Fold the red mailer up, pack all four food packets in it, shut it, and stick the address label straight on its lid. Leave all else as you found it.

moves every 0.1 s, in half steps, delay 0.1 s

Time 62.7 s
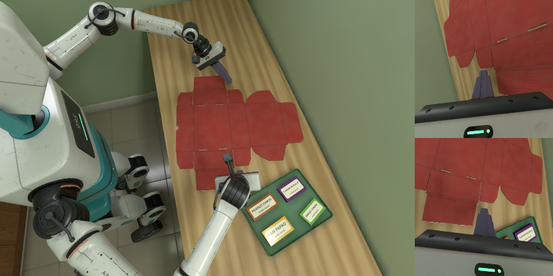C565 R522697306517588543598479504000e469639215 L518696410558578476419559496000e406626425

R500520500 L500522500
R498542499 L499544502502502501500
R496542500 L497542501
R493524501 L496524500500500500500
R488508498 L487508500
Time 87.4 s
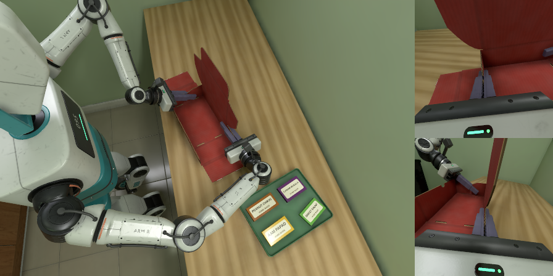C565 R508696359456526586589500545002e479666255 L478700396575555537545500411002e405613422

hold
hold
R498500499502498501522
hold
hold
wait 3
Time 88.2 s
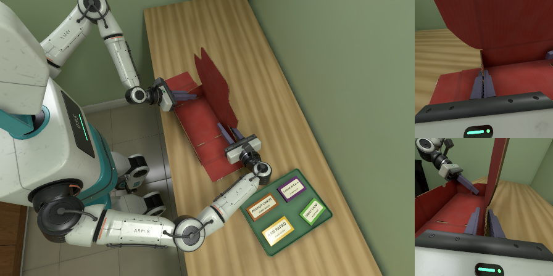C565 R508696358456526586589500546024e479666256 L478700396575555538545500411002e405613422

R509494482
R527484449
R542476425
R542474420
R541476422
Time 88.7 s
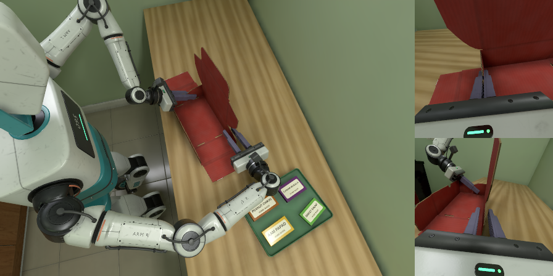C565 R515692345456526586589500546024e480663251 L478700396575555538545500411002e405613421

R542476420
R535484442491500495476
R522498480475502487500e507460483
R512508507464504483500e509456480
R511512513460506481500e509458487
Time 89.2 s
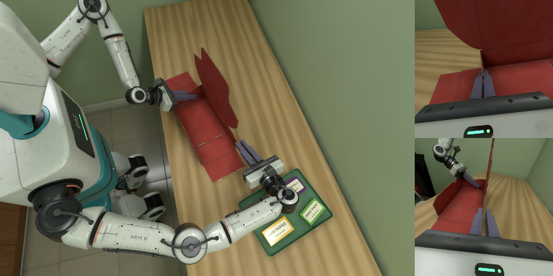C565 R523689334460542581590500544000e482654248 L478700396575555538545500411002e405613421

R513514514460506481500e506460497
R513510514463506480500e511458506
R510510515463504480500
R511512513460504481500
R511508510469504486500
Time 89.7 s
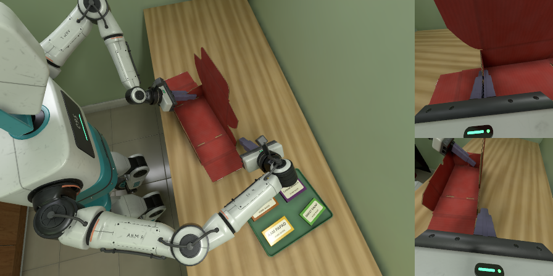C565 R526692337473574561592500540000e484643251 L478700396575555538545500411002e405613421

hold
hold
R501502498500500500500
hold
R495508509
